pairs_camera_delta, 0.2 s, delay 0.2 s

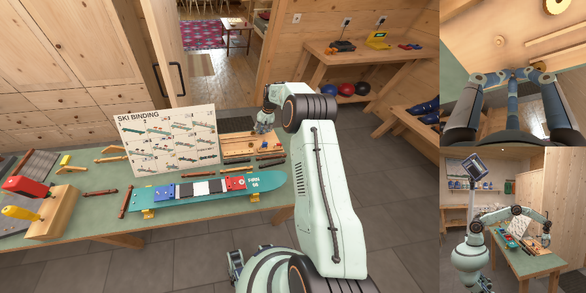R 245 -90 896, 1 62 78, -75 -52 42, 10, tips 0 -12 145, 12 6 145, -11 7 145. Base. Head -9 52. Camera 678, 0 -62 -78

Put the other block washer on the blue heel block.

position x=-1 y=-4 z=-5 rotation rx=-0.1 ry=+0.0 rz=+0.0 grip=-10 thumb thumb_x=+0 thumb_y=+4 thumb_z=-2 index index_x=-7 index_y=-3 index_z=-3 middle middle_x=+7 middle_y=-4 middle_z=-3 | base forward=+0 left=+0 turn_left=+0.0
